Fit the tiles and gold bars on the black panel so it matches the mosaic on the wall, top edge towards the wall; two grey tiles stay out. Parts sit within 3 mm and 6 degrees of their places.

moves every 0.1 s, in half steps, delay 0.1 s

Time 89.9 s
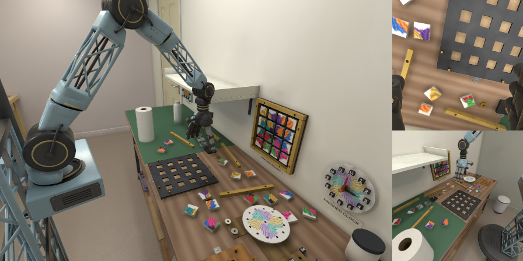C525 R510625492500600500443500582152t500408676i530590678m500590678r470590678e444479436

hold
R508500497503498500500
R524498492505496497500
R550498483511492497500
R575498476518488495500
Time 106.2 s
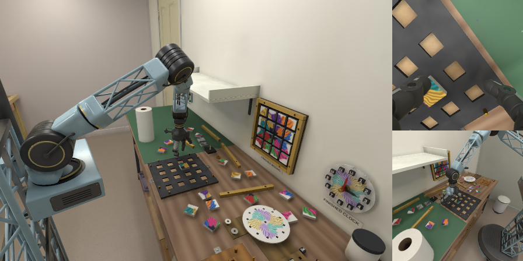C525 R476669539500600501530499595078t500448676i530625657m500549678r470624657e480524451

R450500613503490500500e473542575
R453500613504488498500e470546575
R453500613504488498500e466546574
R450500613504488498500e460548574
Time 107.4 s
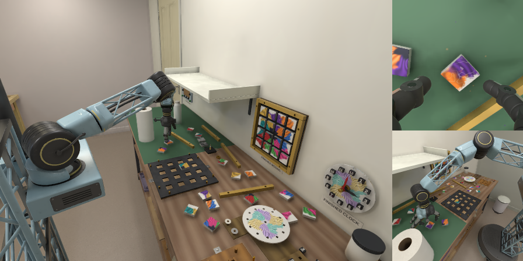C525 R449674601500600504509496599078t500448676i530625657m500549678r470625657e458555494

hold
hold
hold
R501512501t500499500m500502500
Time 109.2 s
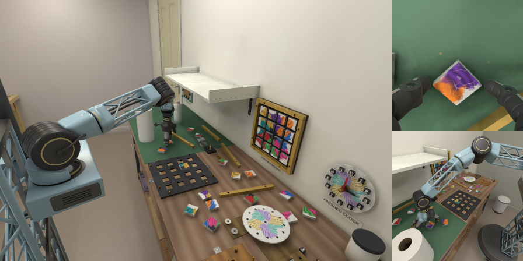C525 R450684602501600505509495599079t500448676i530625657m500550678r470625657e456561496

Rt500505500m500495500
Rt500505500m500495500
Rt500502500i500499501m500497500r500499501
Rt500503500i500494505m500494500r500493506
R501496499i500493506
R501482499t500504500i500493506m500493499r500492506e508496494
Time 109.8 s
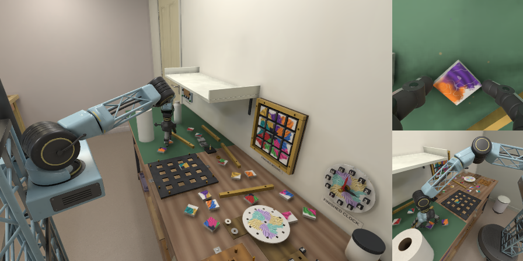C525 R450684602501600505509495599072t500451676i530622660m500547678r470621660e456561496

R501466499t500505500i500492506r500492506e508484491
R508454488i500493505r500492506
R514450475r500492505
R530454452500504500500i500494504r500493504
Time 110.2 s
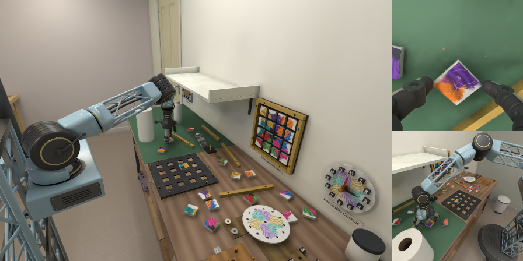C525 R451676601501600505509494599072t500452676i530613666m500546678r470612667e458557494

R544462430499506501500
R557476409499508501500e554446430
R565488397499510501500i500497502r500499501e558452420
R569496390499510501500e556454416
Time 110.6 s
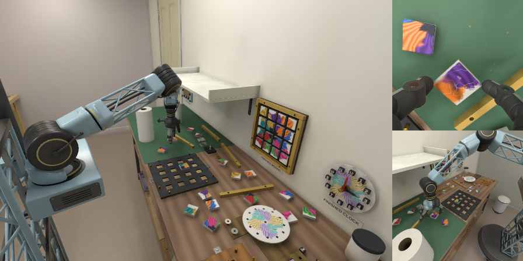C525 R461670585501600505514494599072t500452676i530608669m500547678r470606670e466545483

R570498388499510501500e551456416
R570498388499510501500e545458417
R570500388499510501500e541462416
R570500388499510501500e538466416
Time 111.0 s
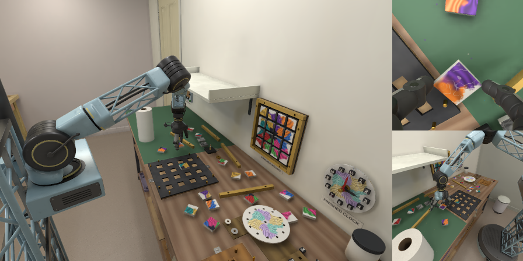C525 R475669561501600506521494598072t500452676i530607671m500547678r470606671e477535465

R570500388499510501500e534470417
R570500388497510500500e529472416
R569500390499510499500e526474416
R569504390500510500500e525478415
